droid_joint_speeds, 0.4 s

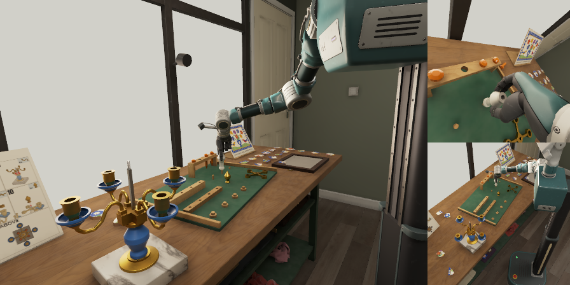R joints 5 55 -15 75 19 -70 89, 435 -581 102, 0 1 -100, 16 -99 -1, 35, tips 15 22 124, 23 72 125, 6 72 125, -10 41 57, -21 40 52. Torso joints 892. Base. Camera 248 553 399, 19 -96 -19, -98 -18 -4

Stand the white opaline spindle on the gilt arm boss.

[-0.10, 0.29, 0.04, 0.67, 0.22, -0.24, -0.12, 0.79, 0.000, 0.000, 0.000, 0.000, 0.000, 0.000, 0.000, 0.000, 0.000, 0.001, 0.004, -0.002, 0.000, 0.000, 0.000, -0.003, 0.000, 0.000, 0.000]
